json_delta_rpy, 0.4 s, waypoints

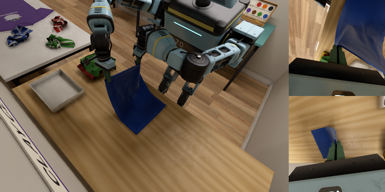R 541 -160 238, 6 20 -98, 2 -98 -20, 3. L 314 -157 242, -1 -17 -98, 97 25 -5, 3. Base. Camera 873 339 844, -51 -37 -78, -68 72 10

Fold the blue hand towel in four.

{"right": {"position": {"x": -4.1, "y": 5.6, "z": -30.5}, "rotation": {"roll": -3.9, "pitch": 0.8, "yaw": -0.5}, "grip": 0.01}, "left": {"position": {"x": -6.1, "y": 7.2, "z": -32.8}, "rotation": {"roll": 0.0, "pitch": 0.1, "yaw": 0.0}, "grip": 0.05}}
